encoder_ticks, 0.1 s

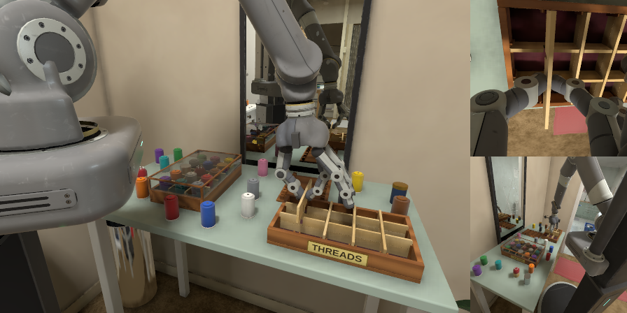R joints -46 35 -34 123 23 30 22, 510 104 101, 10 -8 -99, 77 -62 13, 0, tips 0 -12 175, 30 95 176, 0 9 177, -30 94 176. Torso joints 786. Base. Camera 222 -392 375, 23 92 -32, 97 -24 -1
1520,2444,1660,3449,2304,2388,2299,0,0,-12,175,30,95,176,0,9,177,-30,94,176,786,0,0,2048

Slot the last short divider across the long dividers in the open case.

1522,2447,1663,3449,2307,2385,2298,0,0,9,164,30,95,177,0,-23,158,-30,94,176,786,0,0,2048
